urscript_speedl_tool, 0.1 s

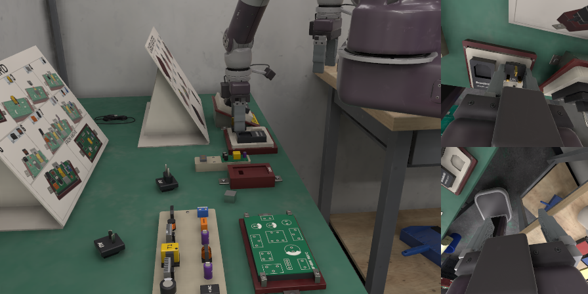R 282 231 1121, 0 100 0, 51 0 86, 94. L 44 376 1055, 1 100 0, -10 0 100, 39. Base. Camera 422, 0 39 92, 100 1 0

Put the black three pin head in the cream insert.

speedl(in_tool([0.000, 0.000, 0.000, 0.00, 0.00, 0.00]), a=5) # right
rq_move(0) # right
speedl(in_tool([0.005, -0.002, 0.018, 0.00, 0.00, 0.00]), a=5) # left
rq_move(255) # left
set_base([0.000, 0.000, 0.00])
